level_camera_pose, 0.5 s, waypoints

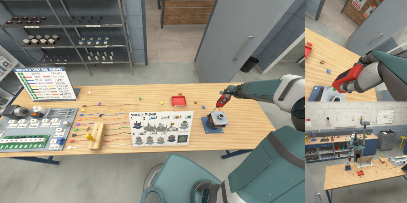R 463 592 425, 5 100 -2, 42 0 91, 35, tips 28 15 127, 25 65 123, 5 64 120. Base. Head 35 56. Camera 915, 0 83 56, 100 0 0
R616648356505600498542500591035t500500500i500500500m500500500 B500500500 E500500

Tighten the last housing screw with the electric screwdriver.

R617651355504600498544500590020t496539491i497482493m500486494
